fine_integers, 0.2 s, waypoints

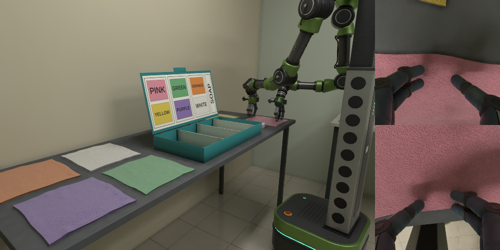R 355 -61 34, 0 -2 -100, 8 -100 2, 40, tips 0 -29 146, 12 28 146, -12 28 147. L 550 -44 33, 0 2 -100, 8 -100 -2, 40, tips 0 29 146, 12 -28 146, -12 -28 146. Base. Camera -414 1591 399, 69 -69 -23, -71 -71 0
35540,-6097,3383,31179,1307,-20,3956,0,-2874,14559,1152,2765,14643,-1152,2820,14681,54984,-4407,3312,-31237,-1324,29,3969,0,2917,14552,1152,-2762,14610,-1151,-2762,14610,0,0,0

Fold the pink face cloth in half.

35534,-6174,2531,31180,1310,-23,3968,0,-2880,14500,1151,2775,14637,-1152,2838,14676,55022,-4349,2438,-31236,-1323,30,3985,0,2958,14523,1152,-2794,14618,-1151,-2794,14618,3,2,-2
